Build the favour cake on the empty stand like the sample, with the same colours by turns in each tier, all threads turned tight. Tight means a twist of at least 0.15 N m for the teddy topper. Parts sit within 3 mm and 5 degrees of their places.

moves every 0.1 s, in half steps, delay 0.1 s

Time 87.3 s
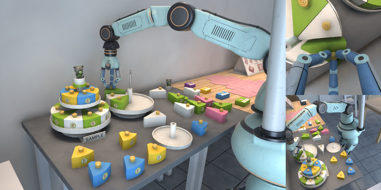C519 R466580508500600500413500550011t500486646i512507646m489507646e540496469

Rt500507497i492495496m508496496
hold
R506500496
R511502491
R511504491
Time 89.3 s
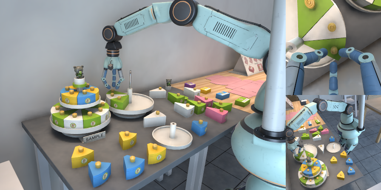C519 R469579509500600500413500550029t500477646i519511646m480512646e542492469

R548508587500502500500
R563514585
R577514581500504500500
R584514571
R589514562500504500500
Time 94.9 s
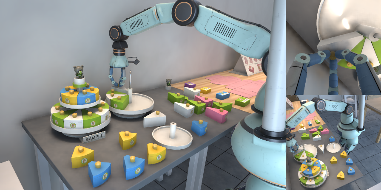C519 R475580518500600501464501407011t500484646i511506646m489506646e544492474

R501520498t500508497i491494495m509494495
R500518500t500503499i497498499m503498499
R500510500t500499500i501501500m499501500
Rt500497500i503502500m497502500
Rt500496500i503502500m497502500
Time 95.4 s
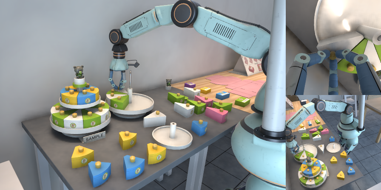C519 R475584518500600500464501407014t500483646i512507646m488507647e544493474

hold
Rt500499500i503502500m496502500
R500496500t500498500i505503500m495503500
R501480503t500498500m495503500
R507466504499502502500
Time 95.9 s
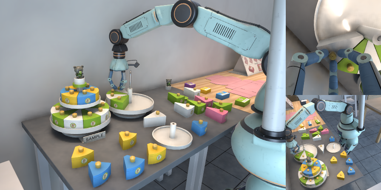C519 R475584518501600500464501407024t500479646i517510646m483510646e544493474

R527470515499506502500t500498500i502501500
R553484525500514500500
R577498535500526500500
R593508536498536499500
R603514514498544499500
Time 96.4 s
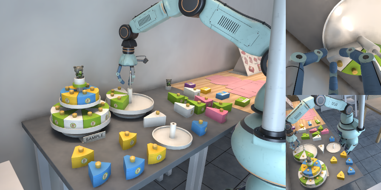C519 R488579524499600500450500413030t500477646i520511646m480512647e551483476

R602514483501550498500
R592514448501554498500
R581514423501556498500
R566514408501558498500
R552516397499558497500
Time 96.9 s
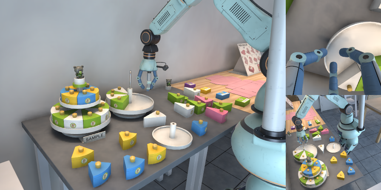C519 R513583513499600501415500448030t500477646i520511646m480512647e564466473

R538516390499552497500
R526516387498550499500
R517514390498542499500
R512514390498534499500
R508510410498520499500
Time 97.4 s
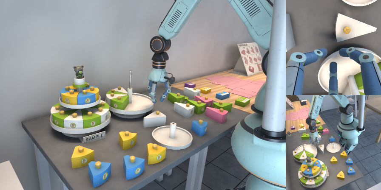C519 R521587483499600501400500491030t500477646i520511646m480512647e567455460

R507508433
R505504466
R501502490
hold
hold
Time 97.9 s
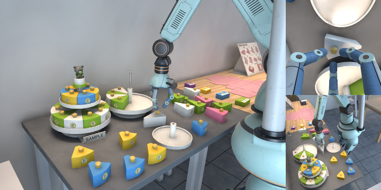C519 R523589471500600500400500497030t500477646i520512646m480512647e567453454

R497516501t500501500
R496530501t500503499i496497498m505497498
R498532499t500504500i496498500m504498500
R500524500t500510500i491495500m509495500
R500514500t500501500i499499500m502499500
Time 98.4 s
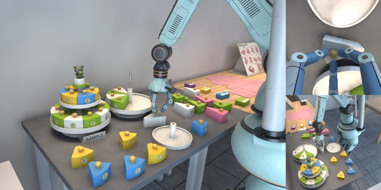C519 R522594471500600500400500497023t500480646i517510646m483510646e563456456

R500508500t500506498i493496497m507496497
Rt500501500i499500500m501499500
Rt500505499i495497498m505497498
Rt500508497i490494495m510494495
Rt500510495i487492493m513492493
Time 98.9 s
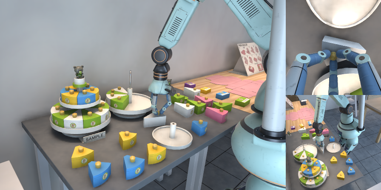C519 R522596471500600500400500497013t500485646i513508646m488507646e562457456

R500498500
R500480500
R498458499500502500500i488494494
R488440498500510500500
R477430499501524498500
